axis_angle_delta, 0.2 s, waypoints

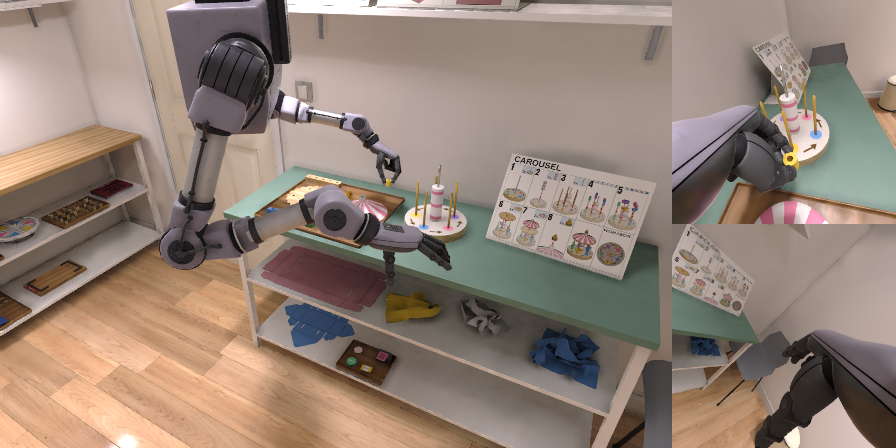R 379 -302 306, 36 -12 -92, 93 13 35, 96, tips 15 -12 123, 26 105 124, 5 106 125, -16 106 122, -40 102 103. L 395 412 169, -1 -38 -92, -100 2 0, 11, tips 15 -33 124, 22 -62 126, 5 -56 124, -12 -41 60, -27 -39 54. Base. Camera 233 -1054 885, -2 85 -52, 100 0 -4

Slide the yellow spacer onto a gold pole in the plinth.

right position: 0.0 0.0 0.0; rotation: 0.87 0.19 0.45 0.1; thumb: 0.0 0.0 0.0; index: 0.0 0.0 0.0; middle: 0.0 0.0 0.0; ring: 0.0 0.0 0.0
left position: 5.2 -0.4 1.9; rotation: 0.31 0.04 0.95 2.6; gripper: 0.0; thumb: 0.1 -0.5 -0.1; index: 0.0 0.4 -0.1; middle: 0.0 0.0 0.0; ring: 0.0 0.0 0.0; little: 0.0 0.0 0.1
base: 0.0 0.0 0.0
